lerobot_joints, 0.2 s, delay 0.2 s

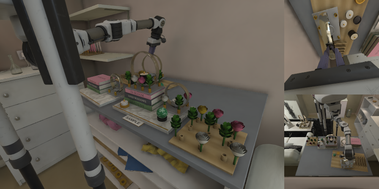R joints 5 101 98 33 97 99 79, 928 -184 209, 14 32 -94, -91 40 0, 21. Torso joints 663. Base. Camera -133 -405 351, 88 26 -39, 25 -96 -7
{"j1.pos": 4.8, "j2.pos": 100.6, "j3.pos": 98.5, "j4.pos": 33.0, "j5.pos": 97.0, "j6.pos": 98.8, "j7.pos": 78.7, "grip.pos": 19, "t1.pos": 663.3, "forward.pos": 0.0, "left.pos": 0.0, "turn_left.pos": 0.0}

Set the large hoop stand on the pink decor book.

{"j1.pos": 7.0, "j2.pos": 103.9, "j3.pos": 96.7, "j4.pos": 32.3, "j5.pos": 93.6, "j6.pos": 110.4, "j7.pos": 54.1, "grip.pos": 9, "t1.pos": 663.7, "forward.pos": 0.0, "left.pos": 0.1, "turn_left.pos": 0.0}
